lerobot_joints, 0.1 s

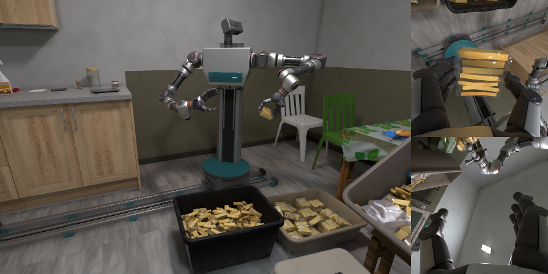R joints 29 34 -63 96 -17 43 15, 481 12 930, 0 97 26, -71 -18 68, 122, tips 0 -71 145, 23 69 147, 0 69 147, -23 69 147. L joints 80 87 -96 131 111 -61 148, 375 335 851, -11 -56 -82, 43 -77 46, 83, tips 0 53 144, 23 -47 146, 0 -47 146, -23 -48 146. Torso joints 646. Base. Camera 1946 387 1205, -91 -27 -33, -29 96 0
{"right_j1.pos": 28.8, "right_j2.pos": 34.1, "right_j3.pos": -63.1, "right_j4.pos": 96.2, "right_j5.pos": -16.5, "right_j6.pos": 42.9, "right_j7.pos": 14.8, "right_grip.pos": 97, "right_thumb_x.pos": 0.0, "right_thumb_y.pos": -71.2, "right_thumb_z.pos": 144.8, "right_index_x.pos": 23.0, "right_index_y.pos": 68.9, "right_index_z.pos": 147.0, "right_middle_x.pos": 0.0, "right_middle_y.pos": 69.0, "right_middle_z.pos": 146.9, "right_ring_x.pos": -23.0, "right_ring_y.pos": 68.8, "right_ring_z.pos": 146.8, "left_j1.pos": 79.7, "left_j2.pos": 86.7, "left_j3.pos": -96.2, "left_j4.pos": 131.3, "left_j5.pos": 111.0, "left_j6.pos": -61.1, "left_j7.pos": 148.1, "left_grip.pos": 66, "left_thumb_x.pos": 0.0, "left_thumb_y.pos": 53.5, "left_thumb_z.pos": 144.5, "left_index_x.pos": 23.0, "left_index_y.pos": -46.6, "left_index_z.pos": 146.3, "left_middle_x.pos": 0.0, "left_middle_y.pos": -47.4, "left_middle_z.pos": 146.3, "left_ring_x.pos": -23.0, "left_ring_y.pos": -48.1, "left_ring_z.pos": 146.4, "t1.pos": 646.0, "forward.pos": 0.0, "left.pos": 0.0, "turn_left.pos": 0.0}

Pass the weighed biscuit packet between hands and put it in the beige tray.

{"right_j1.pos": 28.7, "right_j2.pos": 34.1, "right_j3.pos": -63.1, "right_j4.pos": 96.2, "right_j5.pos": -16.5, "right_j6.pos": 42.9, "right_j7.pos": 14.7, "right_grip.pos": 97, "right_thumb_x.pos": 0.0, "right_thumb_y.pos": -70.5, "right_thumb_z.pos": 144.8, "right_index_x.pos": 23.0, "right_index_y.pos": 68.0, "right_index_z.pos": 147.0, "right_middle_x.pos": 0.0, "right_middle_y.pos": 68.0, "right_middle_z.pos": 146.9, "right_ring_x.pos": -23.0, "right_ring_y.pos": 68.7, "right_ring_z.pos": 146.9, "left_j1.pos": 77.2, "left_j2.pos": 90.4, "left_j3.pos": -97.5, "left_j4.pos": 134.4, "left_j5.pos": 100.1, "left_j6.pos": -63.1, "left_j7.pos": 147.2, "left_grip.pos": 54, "left_thumb_x.pos": 0.0, "left_thumb_y.pos": 43.6, "left_thumb_z.pos": 144.8, "left_index_x.pos": 23.0, "left_index_y.pos": -41.0, "left_index_z.pos": 146.3, "left_middle_x.pos": 0.0, "left_middle_y.pos": -41.7, "left_middle_z.pos": 146.2, "left_ring_x.pos": -23.0, "left_ring_y.pos": -41.4, "left_ring_z.pos": 146.4, "t1.pos": 646.0, "forward.pos": 0.0, "left.pos": 0.0, "turn_left.pos": 0.0}
